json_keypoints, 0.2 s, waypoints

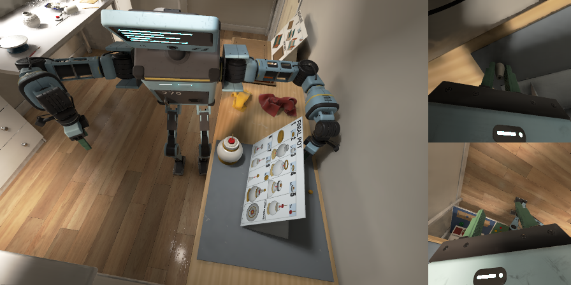R 411 -362 188, 1 0 -100, -87 -49 0, 66. L 375 617 37, 1 -1 -100, 70 -72 1, 21. Base. Camera 893 116 853, -59 5 -81, 1 100 5
{"right": {"points": [410.1, -361.6, 308.4, 448.1, -340.7, 188.6, 373.3, -382.6, 188.2]}, "left": {"points": [374.0, 618.0, 157.2, 389.2, 602.6, 37.4, 360.6, 631.9, 37.0]}, "base": [0.0, 0.0, 0.000]}

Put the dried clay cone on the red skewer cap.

{"right": {"points": [410.3, -362.1, 309.3, 448.5, -341.6, 189.4, 373.7, -383.6, 189.1]}, "left": {"points": [344.6, 618.2, 247.2, 356.3, 603.2, 127.3, 333.5, 632.1, 127.1]}}
